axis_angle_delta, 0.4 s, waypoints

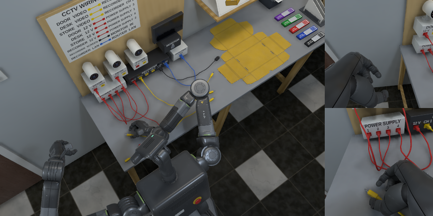R 466 12 826, 24 65 -73, 94 -35 -1, 15, tips 15 25 124, 15 68 126, 6 43 74, -10 40 66, -22 39 60. L 465 297 1055, 11 -46 -88, -97 -24 0, 17, tips 15 -25 124, 15 -70 125, 6 -43 74, -10 -40 66, -21 -39 59. Base. Camera -123 151 2246, 39 -23 -89, -56 -83 -3

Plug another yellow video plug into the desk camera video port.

right position: -0.2 0.4 -0.2; rotation: -0.17 0.07 -0.98 15.8; gripper: 1.4; thumb: 0.0 0.2 0.0; index: 0.0 -0.3 0.0; middle: 0.0 0.1 0.0; ring: 0.0 0.0 0.0; little: 0.1 0.0 0.0
left position: 0.0 0.0 0.0; gripper: 1.6; thumb: 0.0 0.0 0.0; index: 0.0 0.0 0.0; middle: 0.0 0.0 0.0; ring: 0.0 0.0 0.0; little: 0.0 0.0 0.0
base: 0.0 0.0 0.0
